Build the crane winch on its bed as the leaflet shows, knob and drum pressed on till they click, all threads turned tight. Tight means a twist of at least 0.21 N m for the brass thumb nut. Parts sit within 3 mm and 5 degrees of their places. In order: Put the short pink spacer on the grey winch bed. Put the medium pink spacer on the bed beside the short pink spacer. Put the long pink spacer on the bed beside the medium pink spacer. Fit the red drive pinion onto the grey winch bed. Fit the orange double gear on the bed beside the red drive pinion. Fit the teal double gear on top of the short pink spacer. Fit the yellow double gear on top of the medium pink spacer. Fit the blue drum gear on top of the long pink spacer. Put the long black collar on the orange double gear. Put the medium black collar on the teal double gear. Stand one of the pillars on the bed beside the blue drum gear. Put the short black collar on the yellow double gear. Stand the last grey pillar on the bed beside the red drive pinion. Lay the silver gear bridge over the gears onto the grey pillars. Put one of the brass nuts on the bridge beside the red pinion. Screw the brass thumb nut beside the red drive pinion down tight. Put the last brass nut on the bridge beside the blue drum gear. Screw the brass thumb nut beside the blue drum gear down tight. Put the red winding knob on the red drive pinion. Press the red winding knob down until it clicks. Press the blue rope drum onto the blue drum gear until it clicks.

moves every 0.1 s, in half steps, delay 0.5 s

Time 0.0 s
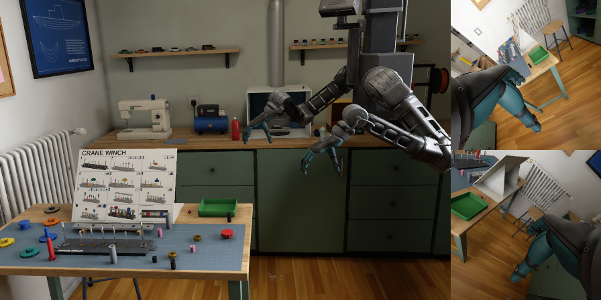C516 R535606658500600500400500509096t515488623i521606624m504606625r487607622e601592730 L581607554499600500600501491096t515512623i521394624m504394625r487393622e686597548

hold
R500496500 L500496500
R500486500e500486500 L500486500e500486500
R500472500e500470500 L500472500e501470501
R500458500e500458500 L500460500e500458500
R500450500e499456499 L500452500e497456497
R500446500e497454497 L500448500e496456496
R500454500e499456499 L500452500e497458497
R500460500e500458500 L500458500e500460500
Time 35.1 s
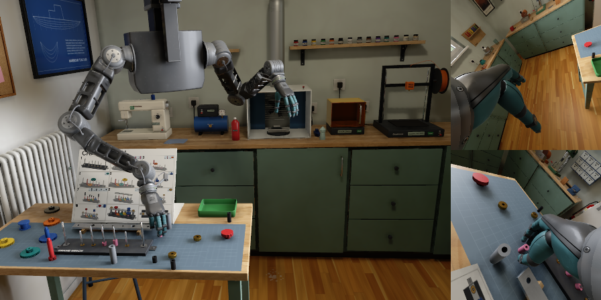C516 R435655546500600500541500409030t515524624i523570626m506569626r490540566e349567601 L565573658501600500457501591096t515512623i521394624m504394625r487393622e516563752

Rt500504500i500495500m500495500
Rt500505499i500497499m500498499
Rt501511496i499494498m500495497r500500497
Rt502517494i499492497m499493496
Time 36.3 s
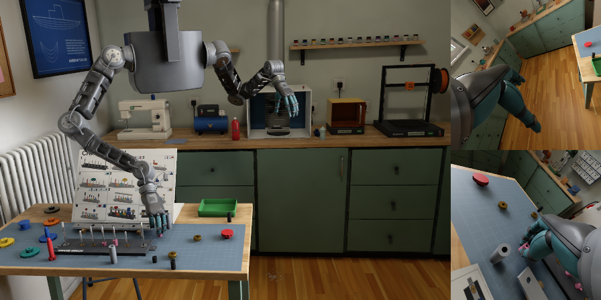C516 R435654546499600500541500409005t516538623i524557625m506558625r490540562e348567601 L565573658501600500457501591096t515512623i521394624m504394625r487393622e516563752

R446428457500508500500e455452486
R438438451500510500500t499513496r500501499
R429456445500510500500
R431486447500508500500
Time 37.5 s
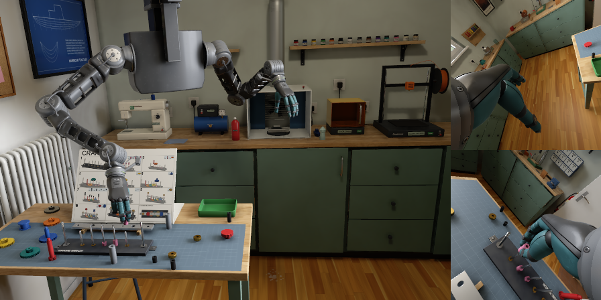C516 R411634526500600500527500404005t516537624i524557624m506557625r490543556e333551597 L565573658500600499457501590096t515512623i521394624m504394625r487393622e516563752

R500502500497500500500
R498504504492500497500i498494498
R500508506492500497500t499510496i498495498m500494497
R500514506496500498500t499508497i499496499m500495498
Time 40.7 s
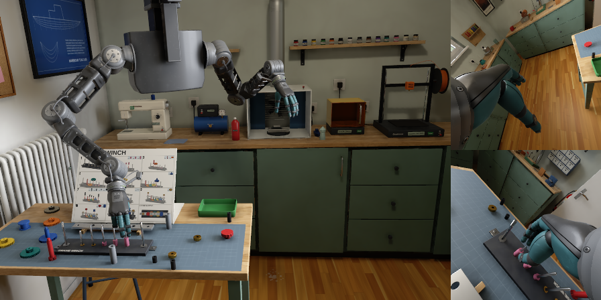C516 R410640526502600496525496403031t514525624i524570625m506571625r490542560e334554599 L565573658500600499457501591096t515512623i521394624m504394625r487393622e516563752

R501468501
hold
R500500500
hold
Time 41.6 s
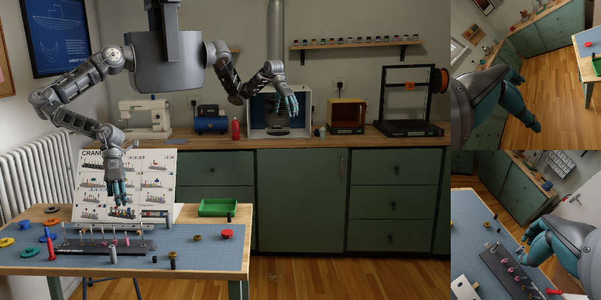C516 R410615527500600500525500403032t514524624i524570625m506571625r490540566e327542596 L565573658501600499457501591096t515512623i521394624m504394625r487393622e516563752

B476462546
B470456553
B468456554
B471462549
B477473537
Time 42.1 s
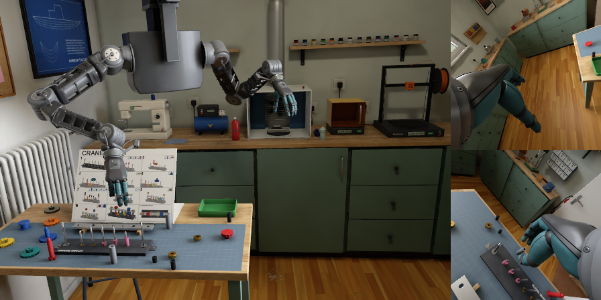C516 R412615526500600500531500405032t514524624i524570625m506571625r490540566e325543591 L558573667501600500452501588096t515512623i521394624m504394625r487393622e507563756

B486486521
hold
hold
hold
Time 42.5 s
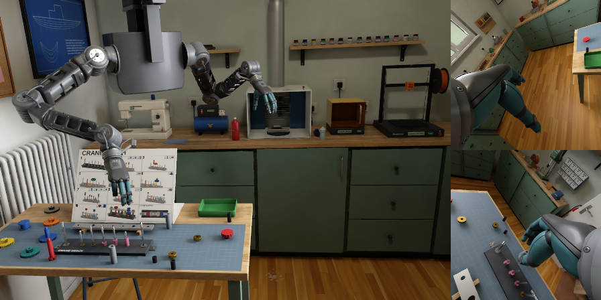C516 R413615529500600500545500411032t514524624i524570625m506571625r490540566e318543579 L536573690500600499439501579096t515512623i521394624m504394625r487393622e472563770

hold
hold
hold
hold
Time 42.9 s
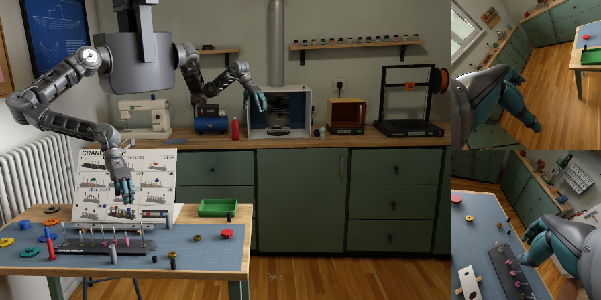C516 R414615529500600500547500412032t514524624i524570625m506571625r490540566e317543577 L533573694501600499437501578096t515512623i521394624m504394625r487393622e463563773

R500510500e500510500 L500510500e500510500
R500528500e500528500 L500528500e500528500
R500542500e500542500 L500542500e500542500
R500544500e500544500 L500544500e500544500
R500538500e500540500 L500538500e500542500
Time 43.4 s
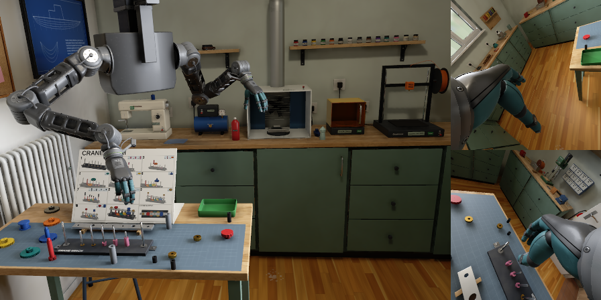C516 R414615529500600500547500412032t514524624i524570625m506571625r490540566e317543577 L533573694501600500437501578096t515512623i521394624m504394625r487393622e464563773

R500526500e500528500 L500526500e501530501
hold
hold
R500500500
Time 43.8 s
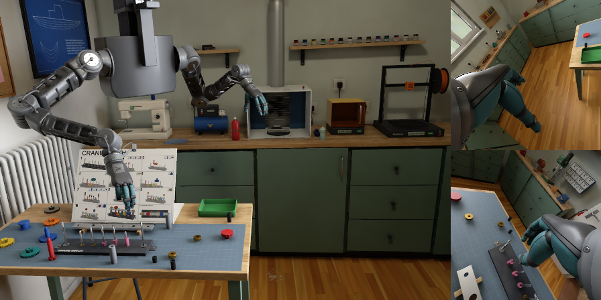C516 R414623529500600500547500412032t514524624i524570625m506571625r490540566e317550577 L533581694501600500437501578096t515512623i521394624m504394625r487393622e464570773

hold
hold
hold
Re499522514
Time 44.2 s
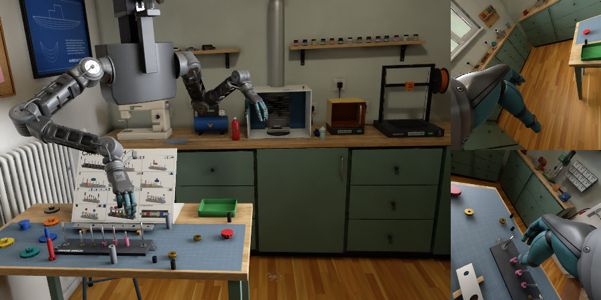C516 R414626529500600500547500412032t514524624i524570625m506571625r490540566e317554577 L533584694501600500437501578096t515512623i521394624m504394625r487393622e464574773

R501500501e499540525
R501502501e501546531
Re504544531
Re505546536
Re508550539
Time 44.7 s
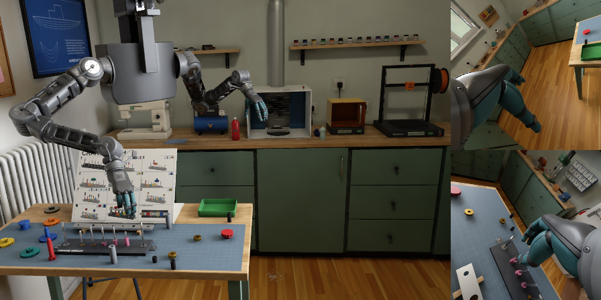C516 R414626529500600499547500412032t514524624i524570625m506571625r490540566e317555578 L533584693501600500437501578096t515512623i521394624m504394625r487393622e464574773

Re513552542
R501500501e517552543
Re519548542
hold
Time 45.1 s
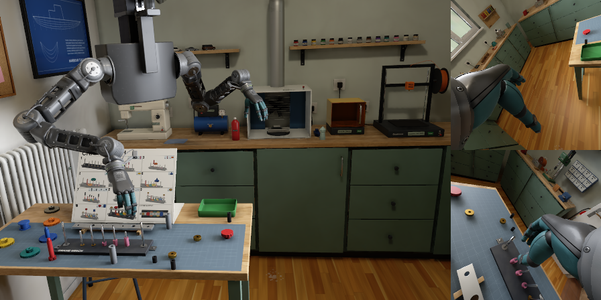C516 R414626529500600500547500412032t514524624i524570625m506571625r490540566e318565585 L533584694501600500437501578096t515512623i521394624m504394625r487393622e464574773

hold
hold
hold
hold
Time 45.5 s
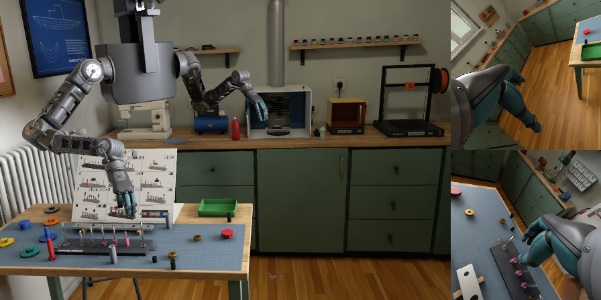C516 R414626529500600500547500412032t514524624i524570625m506571625r490540566e321576594 L533584694501600500437501578096t515512623i521394624m504394625r487393622e464574773

R490486498500502500500
R476474494500506500500
R448484487500510500500
R425502482500512500500
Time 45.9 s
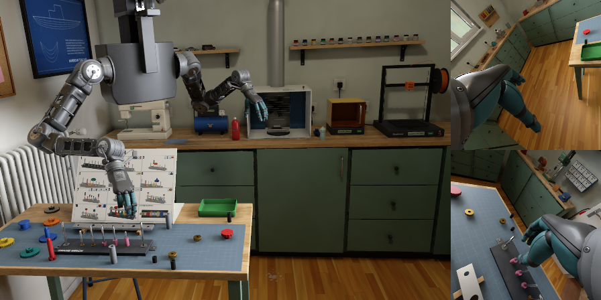C516 R414626529500600500547500412032t514524624i524570625m506571625r490540566e322577594 L533584694501600500437501578096t515512623i521394624m504394625r487393622e464574773

R409514479500512500500
R405516478500512500500
R402518478500512500500
R402520478500512500500
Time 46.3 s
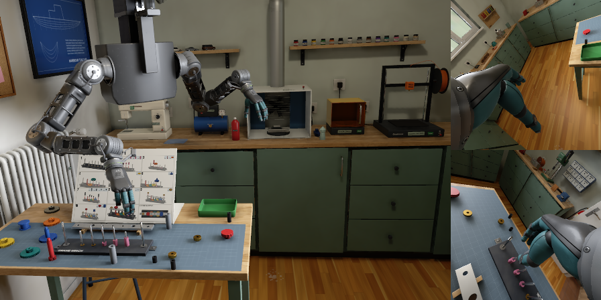C516 R409623528500600499544499410032t514524624i524570625m506571625r490540566e317574595 L533584694501600500437501578096t515512623i521394624m504394625r487393622e464574773

R402520478500512500500
R404518476500512500500
R404518476501512501500
R405518478501512501500
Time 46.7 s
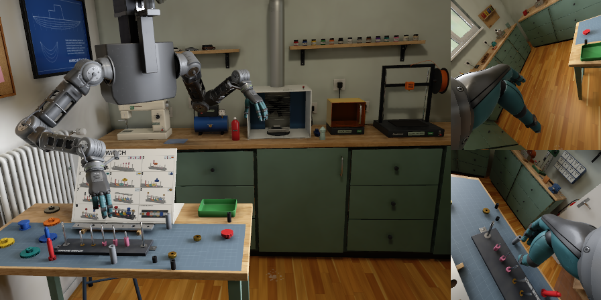C516 R389626523500600500535500406032t514524624i524570625m506571625r490540566e305567599 L533584694501600500437501578096t515512623i521394624m504394625r487393622e464574773

R416518481500512500500
R430516485500512500500
R451516490499510501500
R471514494499508501500
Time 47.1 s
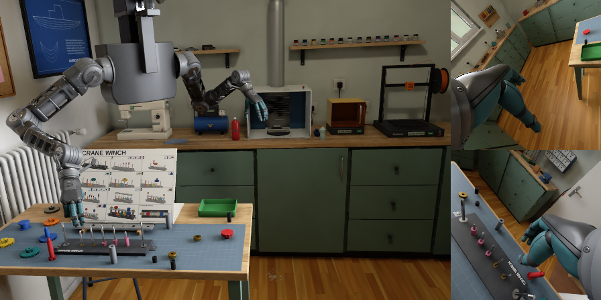C516 R368631518500600500527500404032t514524624i524570625m506571625r490540566e297560603 L533584694501600500437501578096t515512623i521394624m504394625r487393622e464574773

R487508498
R496502498
hold
hold
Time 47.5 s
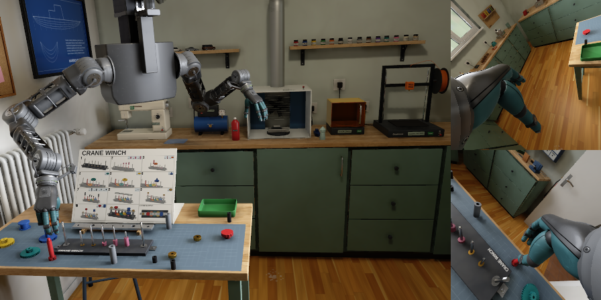C516 R353634515500600500519500402032t514524624i524570625m506571625r490540566e294558607 L533584694501600500437501578096t515512623i521394624m504394625r487393622e464574773

R499516501
R496532504
R498538504
R499538501
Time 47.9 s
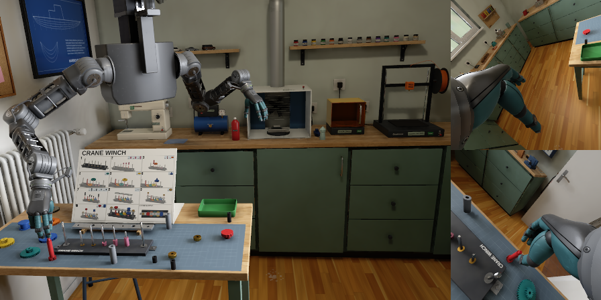C516 R351635514500600500517500401032t514524624i524570625m506571625r490540566e294559608 L533584694501600500437501578096t515512623i521394624m504394625r487393622e464574773

R500538500
R500538500
R500530500
R500520500
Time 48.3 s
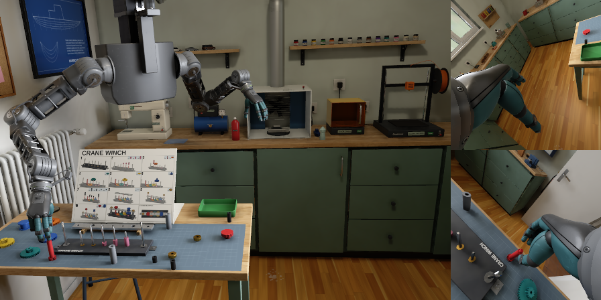C516 R350641515500600500517500401032t514524624i524570625m506571625r490540566e295561608 L533584694501600500437501578096t515512623i521394624m504394625r487393622e464574773

R500510500
hold
hold
hold
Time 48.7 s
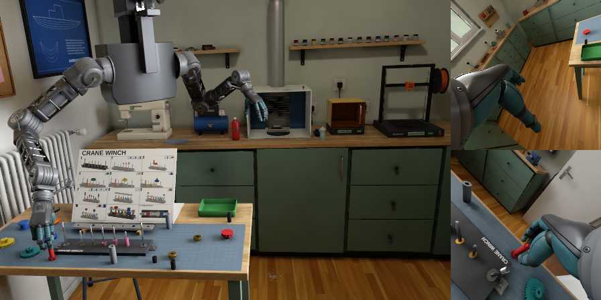C516 R350648515500600500517500401032t514524624i524570625m506571625r490540566e298565609 L533584694501600500437501578096t515512623i521394624m504394625r487393622e464574773

Rt501510500i500489500m500489500
hold
Rt500510500i500489500m500489500
Rt500502500m500495500
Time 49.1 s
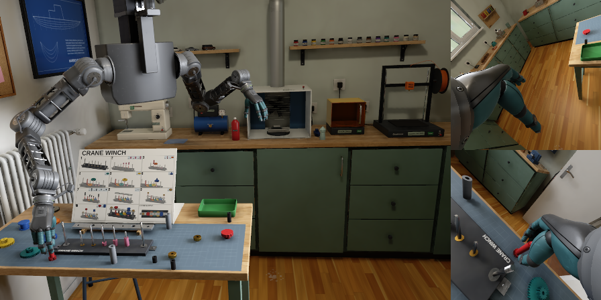C516 R350649515500600500517500401032t514524624i524570625m506571625r490540566e299566609 L533584694501600500437501578096t515512623i521394624m504394625r487393622e464574773

Rt500502500
Ri499499499m500499499
Rt501509497i499496498m500496498r500501498
Rt502515495i498493498m500493497r500500497
R500496500i499493498m500493497r500500497
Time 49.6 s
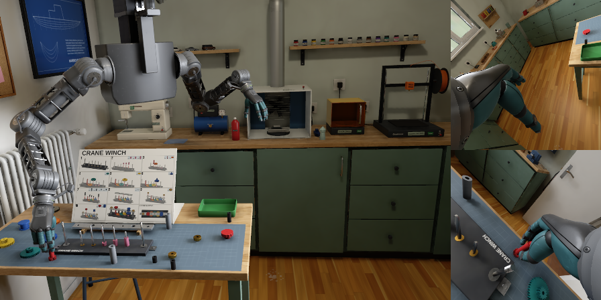C516 R350649515500600500517500401010t515534624i524559625m506559625r490540566e299566609 L533584694501600500437501578096t515512623i521394624m504394625r487393622e464574773

R500486500t501514495i498492497m500492496r500500497
R499474499500498500500m499492497r500500497
R499464499500496500500t500513495m499493497r500500497
R501450501500492500500r500501497
